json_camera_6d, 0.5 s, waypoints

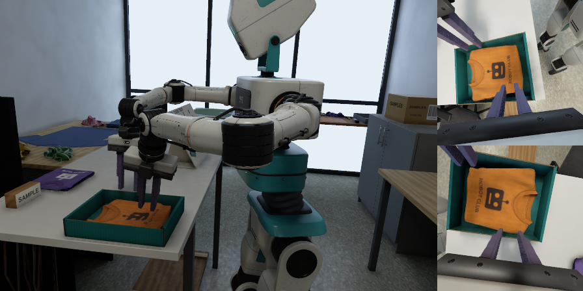R -299 135 1051, -7 98 18, -99 -9 11, 42. L -198 163 878, -18 84 51, 97 23 -5, 23. Base. Camera 480, 4 -97 -24
{"right": {"position": [-0.299, 0.135, 1.051], "rotation": [-0.121, 0.166, -0.979, -0.990, -0.092, 0.107], "gripper": 0.042}, "left": {"position": [-0.198, 0.163, 0.878], "rotation": [0.156, -0.488, 0.859, 0.972, 0.230, -0.045], "gripper": 0.023}, "base": [0.000, 0.000, 0.000]}

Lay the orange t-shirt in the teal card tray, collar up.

{"right": {"position": [-0.316, 0.140, 1.057], "rotation": [-0.129, 0.195, -0.972, -0.990, -0.078, 0.115], "gripper": 0.042}, "left": {"position": [-0.198, 0.163, 0.878], "rotation": [0.156, -0.488, 0.859, 0.972, 0.230, -0.046], "gripper": 0.023}, "base": [0.000, 0.000, 0.000]}
